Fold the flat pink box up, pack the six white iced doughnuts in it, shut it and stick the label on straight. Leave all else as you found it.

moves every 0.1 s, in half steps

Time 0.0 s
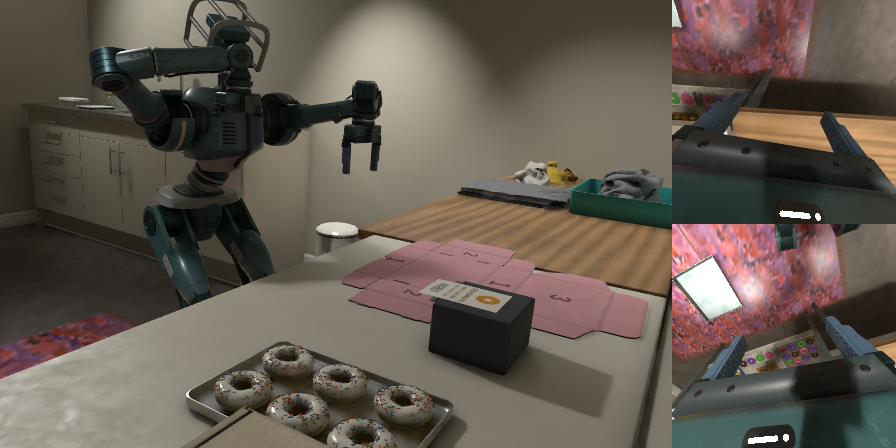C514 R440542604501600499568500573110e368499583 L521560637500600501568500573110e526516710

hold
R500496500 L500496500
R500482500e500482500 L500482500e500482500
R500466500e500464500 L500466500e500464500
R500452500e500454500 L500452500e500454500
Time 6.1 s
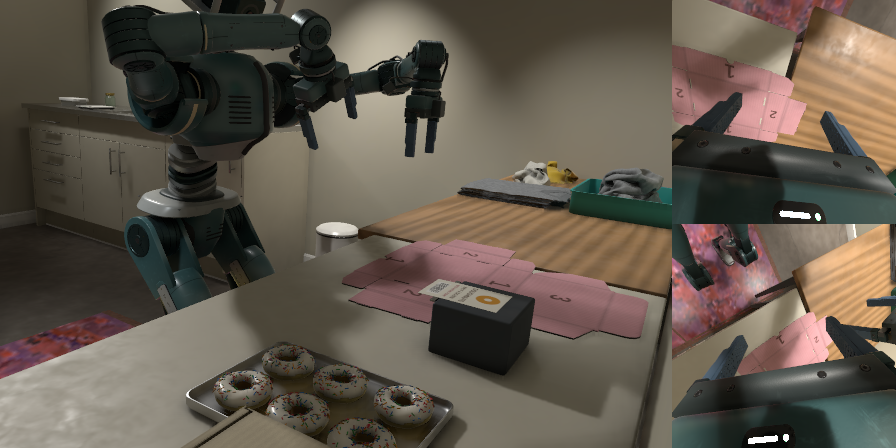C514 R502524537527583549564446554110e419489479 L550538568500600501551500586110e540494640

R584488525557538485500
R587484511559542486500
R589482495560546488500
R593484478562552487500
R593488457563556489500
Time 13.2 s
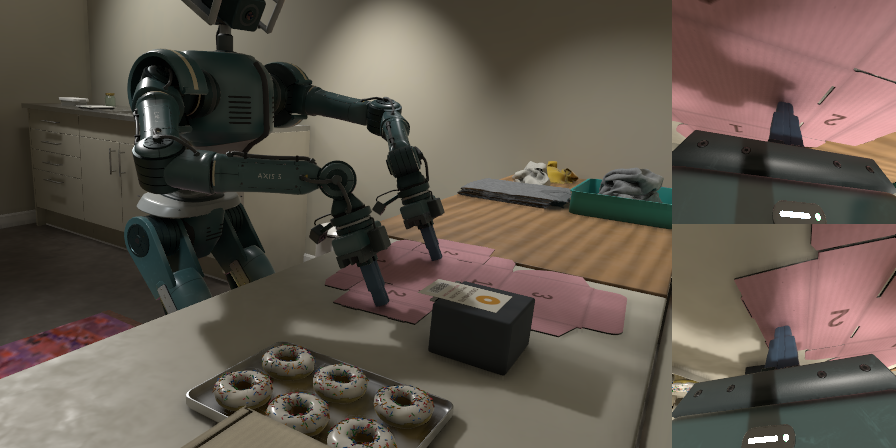C514 R522589464539590482542500591000e427537483 L558589532538590481545500589000e532519615

R462508492501492502500 L445506503501490502500
R462508492501492502500 L445506503501492502500
R461508495501492502500 L443506504501492502500
R461508495500494504500 L443506504501492502500
R462508497500494504500e466486491 L445506503501494502500
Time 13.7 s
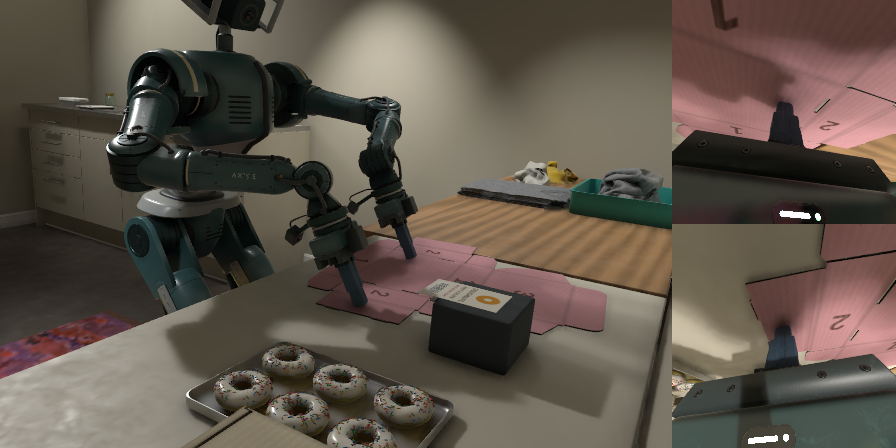C514 R513589462540590485536500593000e418536481 L544589533540590483538500593000e532519613

R462508497e464486491 L445506503501494502500
R459508495501496502500e463492494 L445506503501494502500
R460508497 L444506502502494504500
R462508497501496502500 L444506502
R462508498 L444506502501496502500e489502485
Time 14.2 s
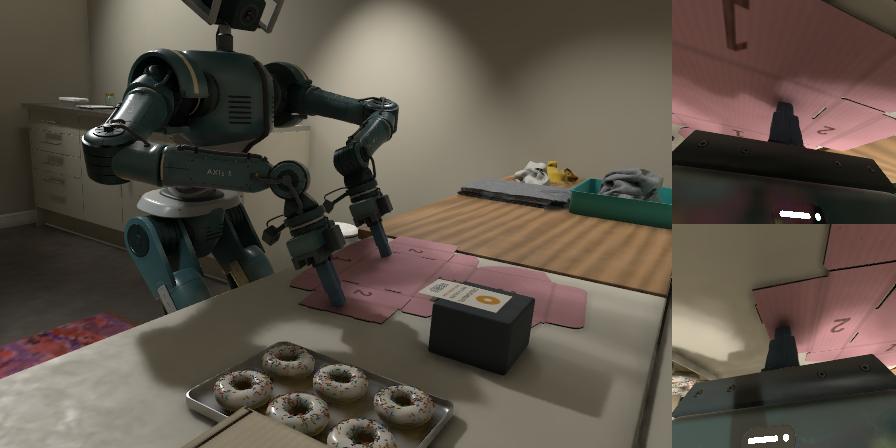C514 R505589462541590486533500595000e408534479 L531589533540590485534500594000e530519611

R465508499502498504500 L449506502e489500485
R476508499 L466506501e494500490
hold
hold
hold
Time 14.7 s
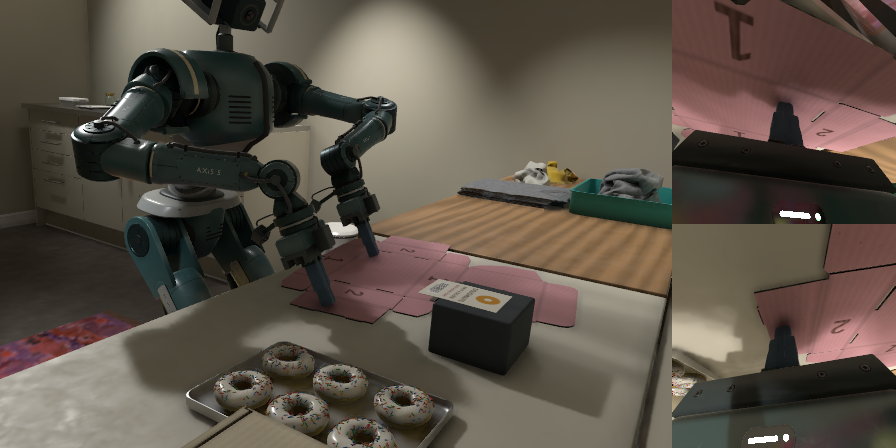C514 R501589462541590486532500595000e404533479 L526589533541590486533500594000e529519609

R493508494501494502500 L479506502501494502500
R487508490501488502500 L461506501501488502500
R482508488501486502500 L450506499501486502500
R478508490501486502500 L450506499501488502500
R475508491499488503500 L449506502502490504500
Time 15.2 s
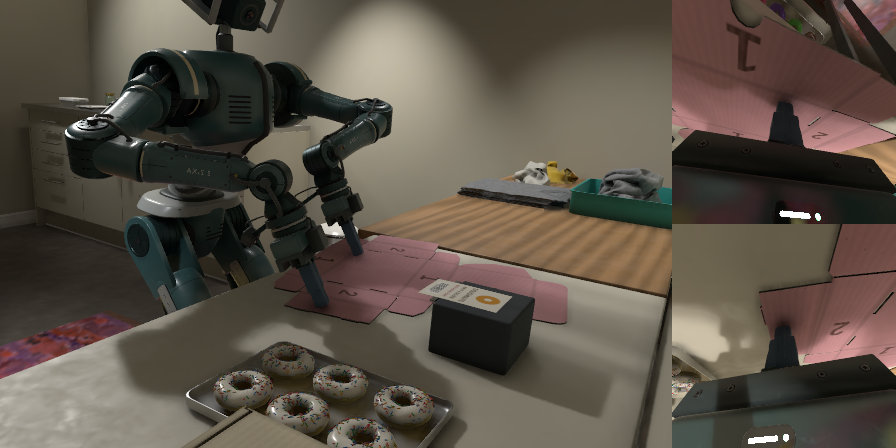C514 R498589460542590491522499598000e402532478 L516589533542590490524500597000e526520604

R471508493499492503500 L449506502502490504500
R469508493501494502500 L449506502501492502500e479506476
R471508497501496502500 L453506502501494502500e484502483
L470506502
R491508499 L487506501
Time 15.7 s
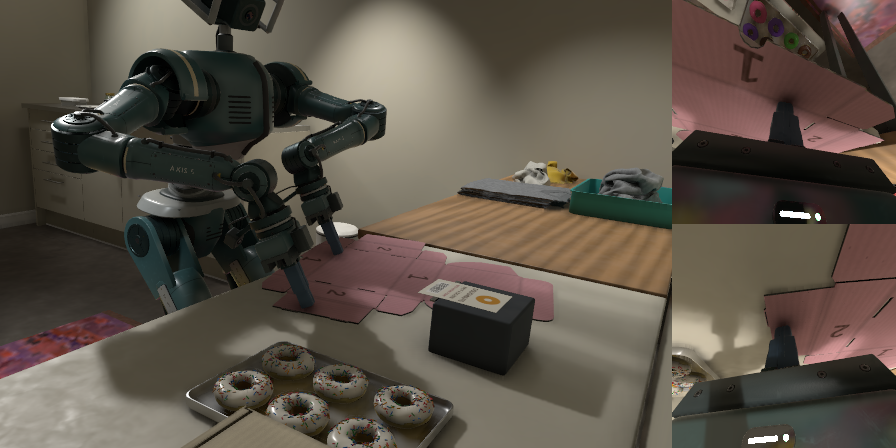C514 R493589459542590492518500598000e396530478 L506589534542590492518500598000e522521600

hold
hold
R499508498501494502500 L487506501501494502500
R502508499501488502500 L477506503501490502500
hold
L492506501501498502500
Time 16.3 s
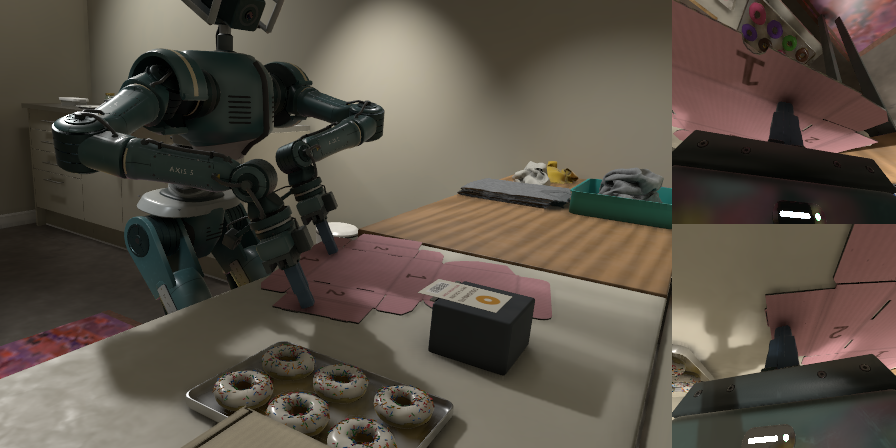C514 R493589459542591495513500599000e397530478 L504589534543590494514500599000e520522598

hold
hold
R502494499 L503482503
R506480498 L516460506502502504500
R520464496500504500500 L557460517501506508500
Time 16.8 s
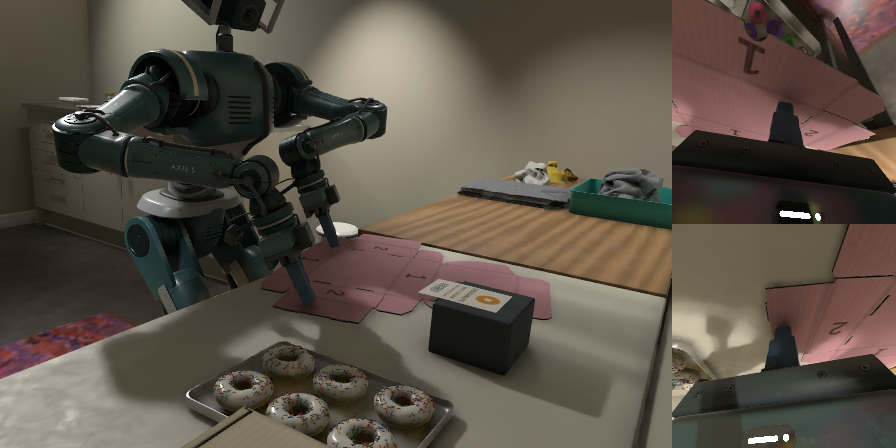C514 R493586459542591495513500599000e397529478 L506584535541591494515500599000e522520600

R535464496501506502500 L594478532503510512500e560474570
R559478491500510504500 L618494539504512514500
R573492487500514506500 L623498540504512514500
R579500486500516506500 L621502540504512514500
R579500486500516506500 L622502542504512514500
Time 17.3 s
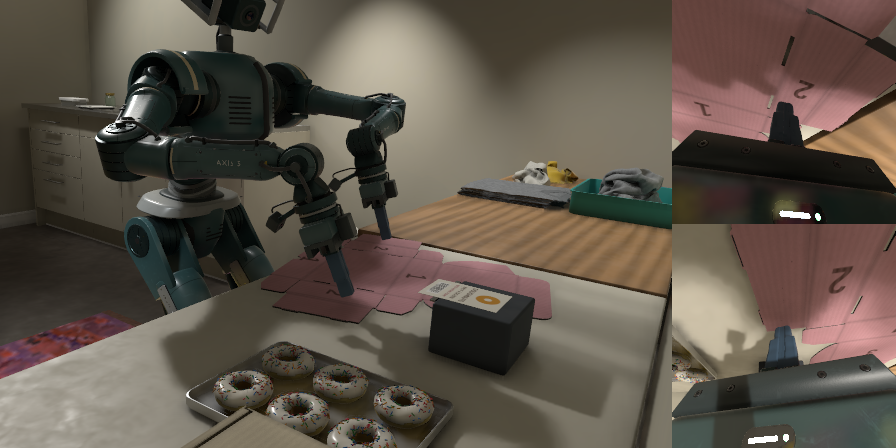C514 R510582456537593491524499597000e414532479 L536583546528596493525500597000e535517620

R575500488500514506500 L619502541504512514500
R566500487502512504500e583490517 L617502540504512514500e517496547
R553500491501510502500 L602502536505512511500
R540498492499508503500 L581500527504510509500
R522500495 L543500515
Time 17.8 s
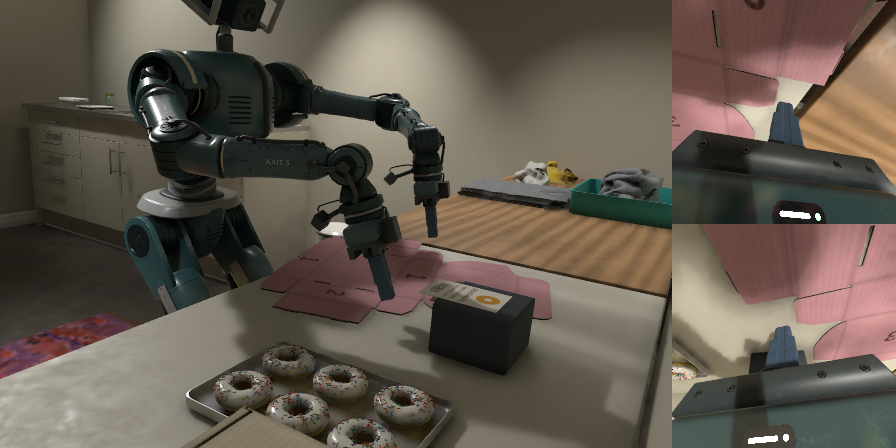C514 R525582454532594489533500594000e435531483 L561583555516598494534500594000e539517631

R508500499500502500500 L516500506
hold
hold
R502520504 L498518496
R505536507 L496534495
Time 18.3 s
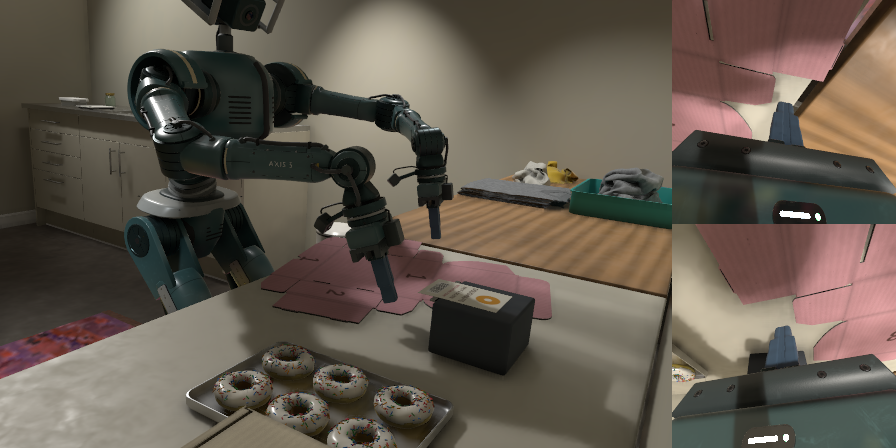C514 R525585455532594489533500594000e436531484 L562585555517598494534500594000e539518631

R505542507 L497540497
R503530503 L499530498
R502518506 L498518494
R504506509 L495506489
R505502513 L495500487
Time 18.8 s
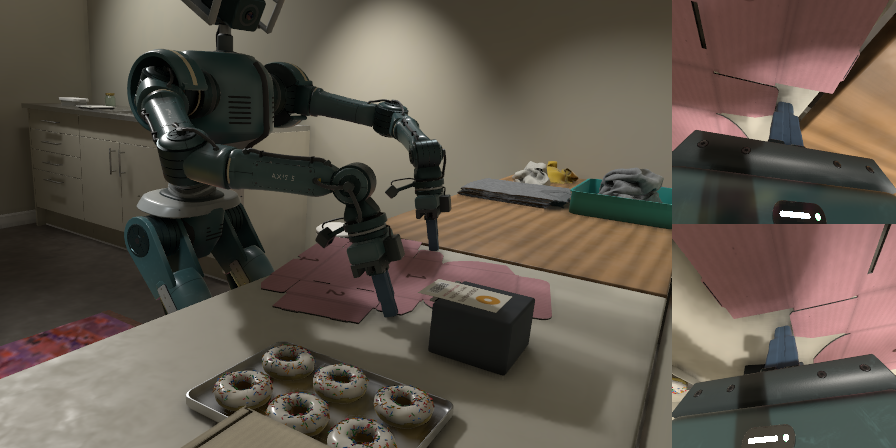C514 R526590456532594489534500594000e437534486 L561590554517598494534500594000e538521629

R505502513 L495500489
R504502509
R503502507 L498500494
R503502507
hold
R503500507
R504494509 L495492493
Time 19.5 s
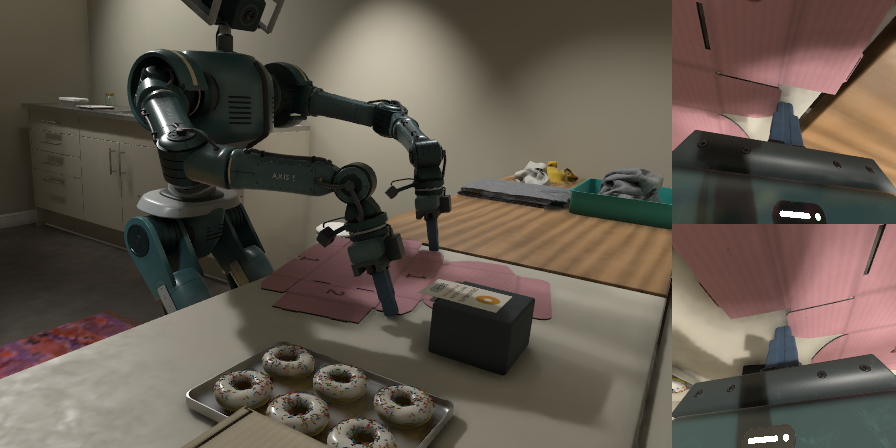C514 R526590457532594488534500594000e437534486 L561590553517598495534499594000e538521628

R504486509 L494484492
R506476510 L494476490
R505474513 L493474488
R506474515 L494474485
R507474517 L491474484e500480489
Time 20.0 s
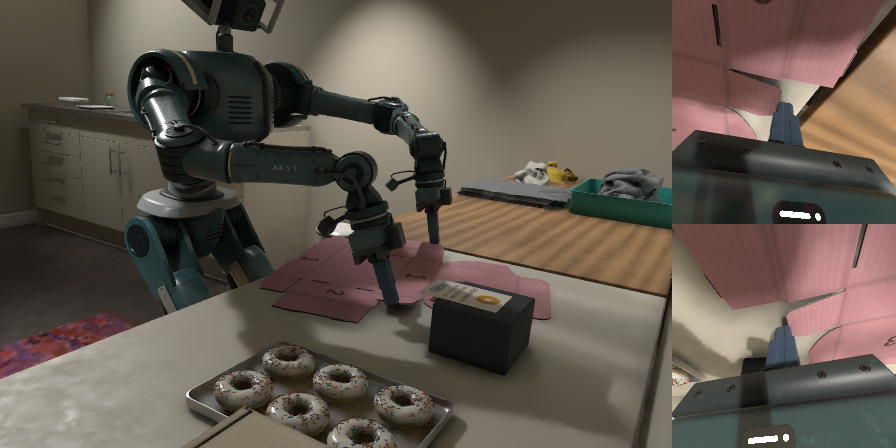C514 R526585458532594488534501594000e436532485 L561585552517598495534499594000e538519628

R510472518 L490472480e498484490
R510476518 L490476480e497490488
R506496508 L494496492e499500498
R500518496 L500518504e503504507
R498532490 L502532510e503516512
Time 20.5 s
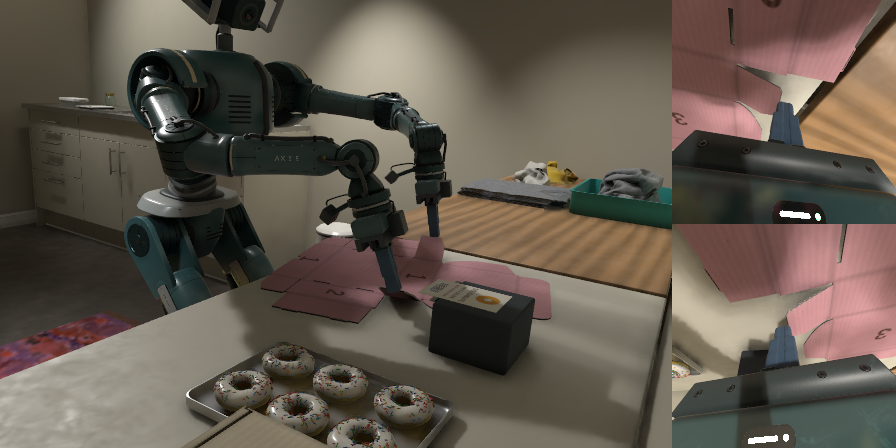C514 R527582459532594488534500594000e437531484 L560582551517598495534499594000e538517627

R498534490 L504532509e502516510
R498532490 L504530509
R497530493 L501530508
R500518500 L500518500
R501504508 L498506494
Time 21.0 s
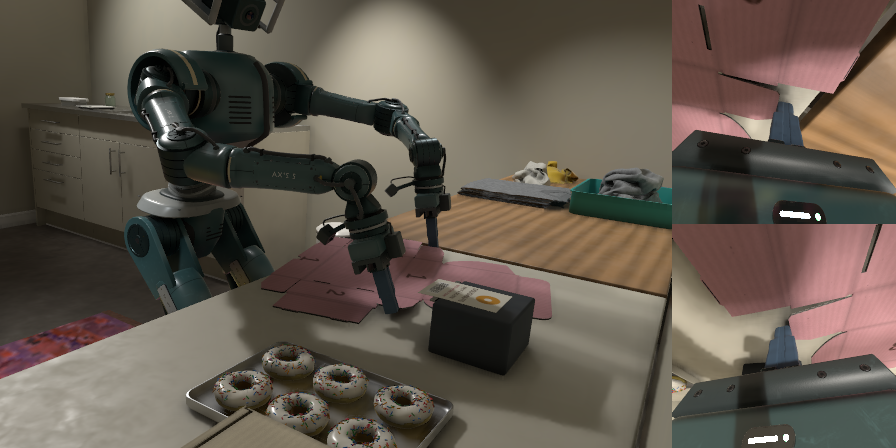C514 R526589457532594489533500594000e437534486 L561590553517598494534500594000e538520629

R505486511 L497498493
R505476513
R507470517
R507470523
R511468530
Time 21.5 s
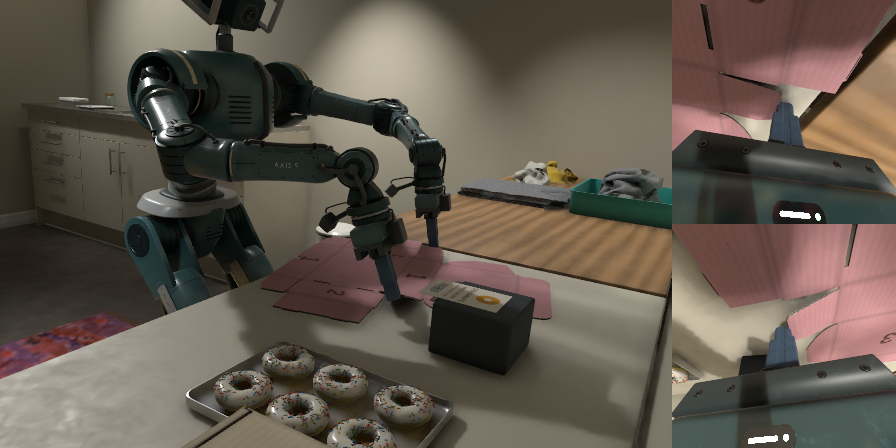C514 R527583459532594488534500594000e437532485 L561589553517598495534499594000e538520628

R514468538506498500500
R518474549519498494500
R521484554534498488500
R519496551541498485500
R517498541543498484500
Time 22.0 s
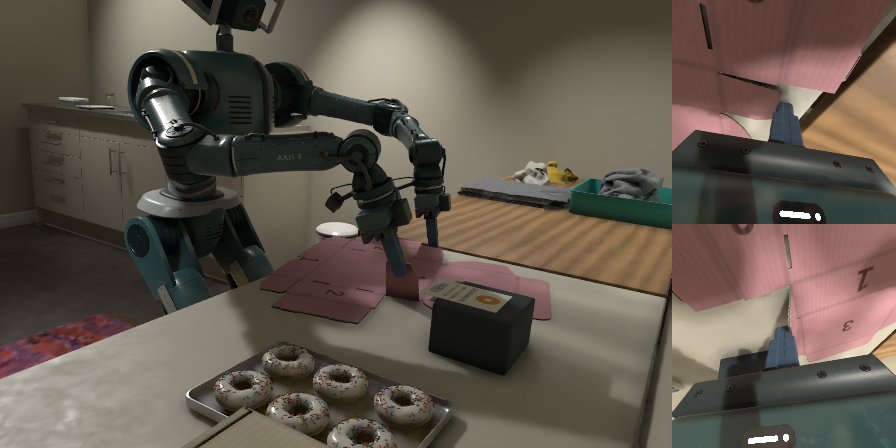C514 R531577469537593503533484593000e437532485 L561589553517598494534500594000e538520628

R517508545541500485500e500518506
R519518551536500487500
R518528549517500493500
R517538545496500502500
R513546536485500506500
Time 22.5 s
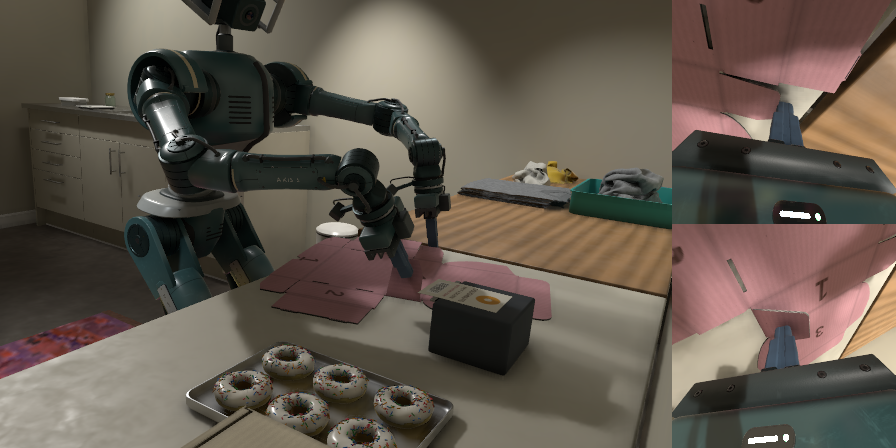C514 R535582482545585525531458586000e438538487 L561589552517598494534500594000e538520628

R507544523485500506500
R500510500491500504500
R492476480494500502500
R485462459493500503500
R480470448485500506500
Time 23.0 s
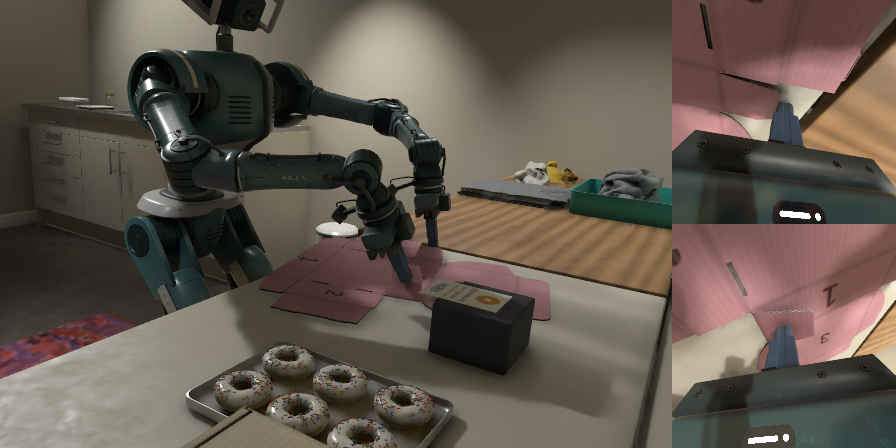C514 R535583481542589517532468589000e438537487 L561589552517598494534500594000e538520628

R483498449473500509500
R486526460464500513500
R494544485464500513500
R502544506468500511500 L500498500
R504530509482500508500e511500506 L500488496
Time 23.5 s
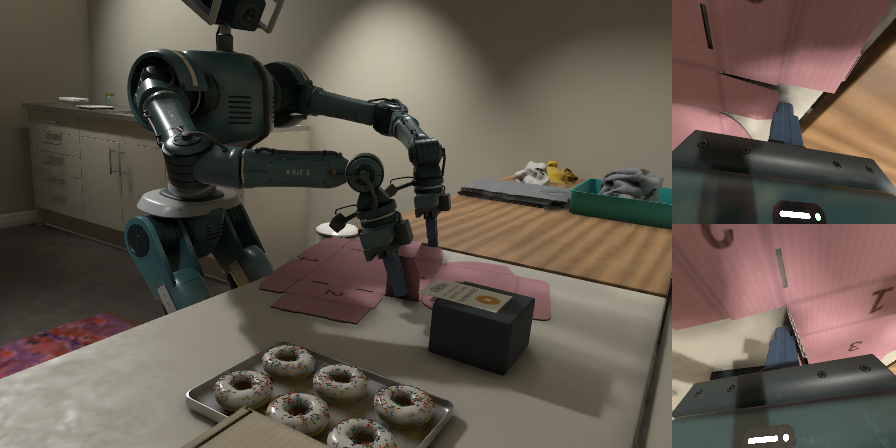C514 R532588473533594492534496594000e439536487 L561589552517598494534500594000e538520628

R502512506 L499478492
L494470485
L492470482
L489468474
L486468467494500502500
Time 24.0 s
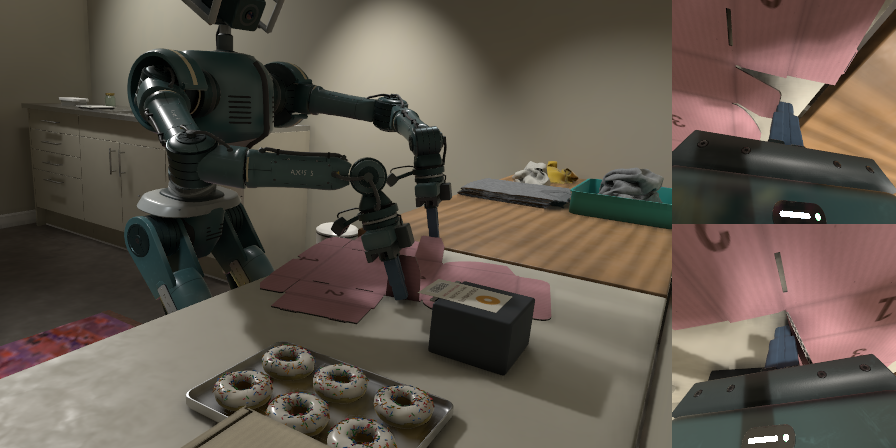C514 R532589474532594488534500594000e440535487 L560582550517598495534499594000e537517625

L481472456482500508500
L478480448469500513500
L479494450461500516500
L485498459457500516500e510524535
R501500502500500500500 L485508459457500516500
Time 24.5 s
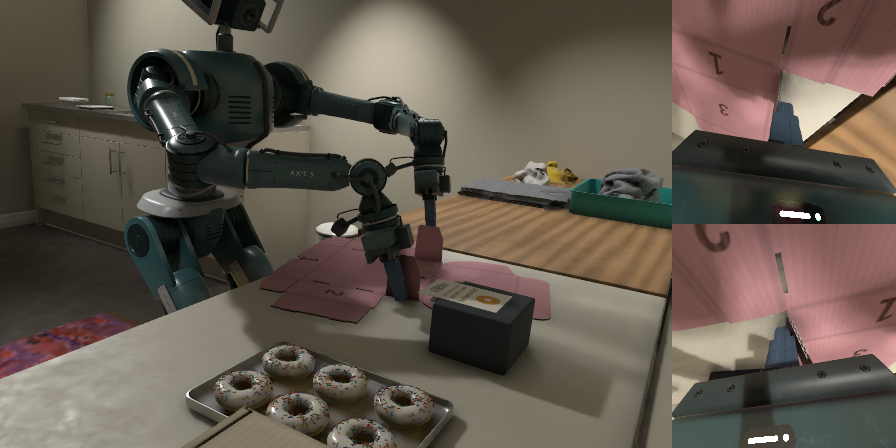C514 R532590474532594489534500594000e440535487 L555577538507595469533528590000e538520629

L484516450462500514500
L481528449483500507500
L483536453502500499500
L485542463513500495500
L489544474517500493500
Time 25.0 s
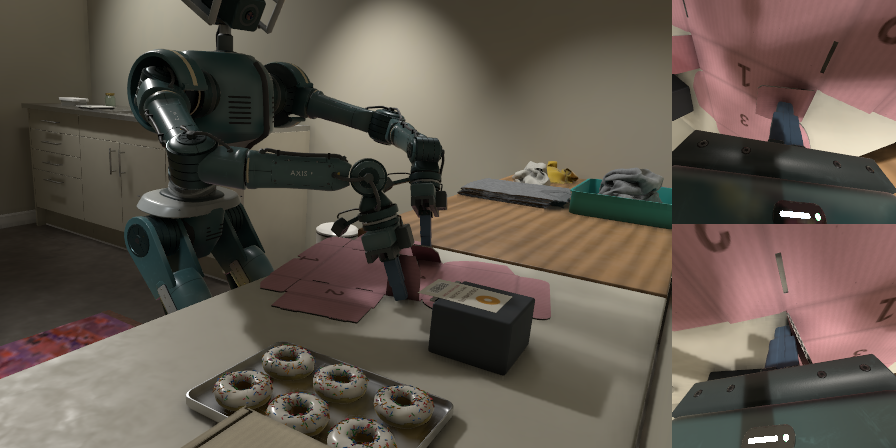C514 R532590474532594489534500594000e440535488 L551585526503591458531539587000e535526622

L495530487511500495500
hold
hold
R498480494511500495500 L503480507
R495458489520500492500 L507458517
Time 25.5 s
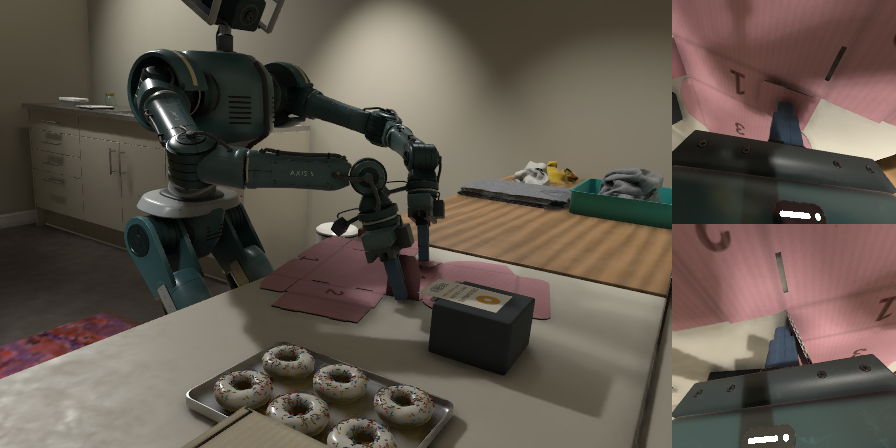C514 R532589474533594491533497594000e439535487 L551587525505593462532534588000e533526619

R495442483526500489500 L515448537504500498500
R488442486528500490500 L518456558509500496500e525466544
R455460491521500498500 L510468576513500495500e527464554
R418482495509498505500 L490480584517500495500
R392502502496498512500 L449498586517500495500
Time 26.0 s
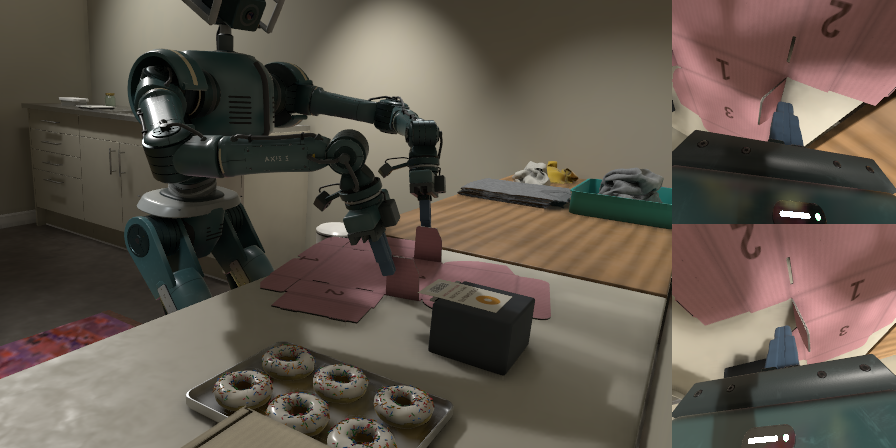C514 R523577471537593509533478592000e430532482 L552577541508595471533525591000e539518631

R383512506491498515500 L414512584517500493500
R378518508490498517500 L396518583518500492500
R377518506490498517500 L394518583519500494500e505492528
R379518505490498517500 L396518583517500495500e503494518
R384518507489500515500 L399518579517500495500e503494507
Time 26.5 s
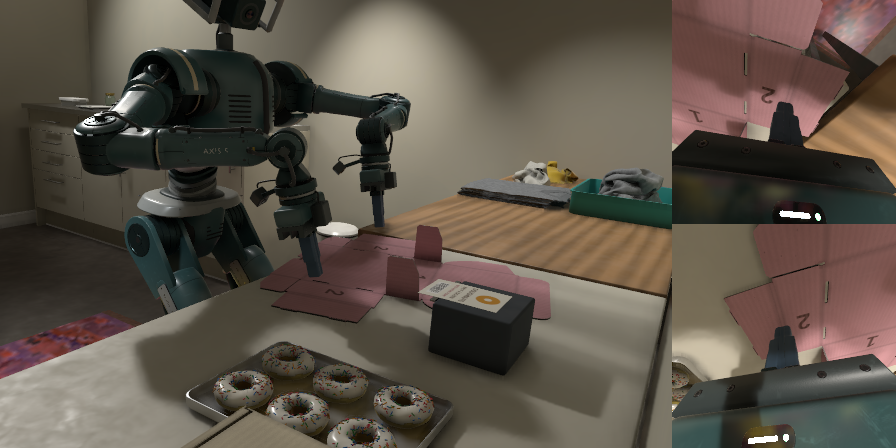C514 R492580471524597500534492594000e404529478 L527580562514598485534509594000e541517641

R399516508491500515500e426472500 L410516570516500496500
R422512505494498511500 L429510553512500497500
R458506503496498506500 L459506530
L485506511504500500500
L498502501
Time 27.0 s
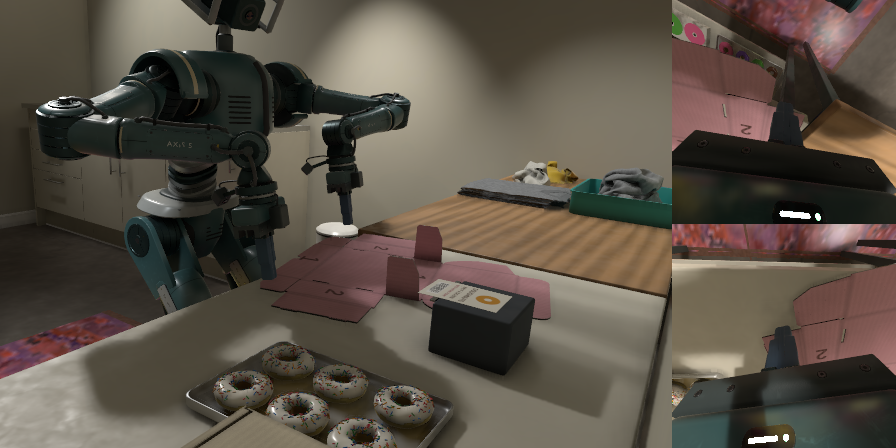C514 R475583472517598494533500594000e391524478 L512583574517598494534500594000e541517641

hold
R498504501 L499502498
R496518506500502500500 L498518496
R493534509 L498538494500502500500
R497538508 L498542494
